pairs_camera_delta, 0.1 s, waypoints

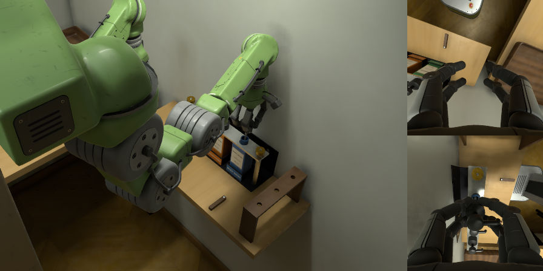R 127 -34 1278, -5 71 71, -66 51 -55, 9, tips 20 -11 145, 18 14 145, -18 13 145, -18 -12 146. L -211 -157 1362, -4 70 71, -88 -37 31, 36, tips 19 26 146, 18 -25 147, -18 -25 147, -18 25 146. Base. Camera 1089, 5 -71 -71

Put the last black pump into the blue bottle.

R: position x=-1 y=+20 z=+21 rotation rx=+0.3 ry=+0.1 rz=-0.1 grip=-8 thumb thumb_x=-2 thumb_y=+22 thumb_z=-11 index index_x=+1 index_y=-32 index_z=-18 middle middle_x=+1 middle_y=-31 middle_z=-18 ring ring_x=+1 ring_y=+32 ring_z=-19 | L: position x=+0 y=+0 z=+0 rotation rx=+0.2 ry=-0.1 rz=-0.2 grip=+1 thumb thumb_x=+0 thumb_y=+1 thumb_z=+0 index index_x=+0 index_y=-1 index_z=+1 middle middle_x=+0 middle_y=+1 middle_z=+0 ring ring_x=+0 ring_y=-1 ring_z=+0 | base forward=+0 left=+0 turn_left=+0.0
